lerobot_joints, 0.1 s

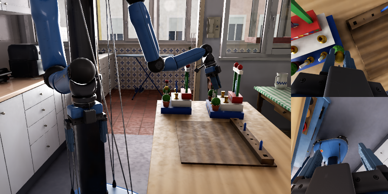R joints 0 8 101 0 -109 0, 480 -216 166, 0 0 -100, 0 -100 0, 94. L joints 75 12 96 20 -95 -54, 272 651 185, 38 12 -92, 30 -95 0, 25. Torso joints 830. Base. Camera 1123 -431 495, -80 54 -27, 56 83 0
{"right_j1.pos": 0.0, "right_j2.pos": 8.1, "right_j3.pos": 101.0, "right_j4.pos": 0.0, "right_j5.pos": -109.2, "right_j6.pos": 0.0, "right_grip.pos": 100, "left_j1.pos": 75.3, "left_j2.pos": 11.8, "left_j3.pos": 96.4, "left_j4.pos": 19.6, "left_j5.pos": -95.1, "left_j6.pos": -53.7, "left_grip.pos": 26, "t1.pos": 829.7, "forward.pos": 0.0, "left.pos": 0.0, "turn_left.pos": 0.0}

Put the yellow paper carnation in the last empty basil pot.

{"right_j1.pos": 0.0, "right_j2.pos": 8.1, "right_j3.pos": 101.0, "right_j4.pos": 0.0, "right_j5.pos": -109.2, "right_j6.pos": 0.0, "right_grip.pos": 100, "left_j1.pos": 75.2, "left_j2.pos": 11.5, "left_j3.pos": 94.9, "left_j4.pos": 19.5, "left_j5.pos": -93.4, "left_j6.pos": -54.3, "left_grip.pos": 25, "t1.pos": 829.7, "forward.pos": 0.0, "left.pos": 0.0, "turn_left.pos": 0.0}
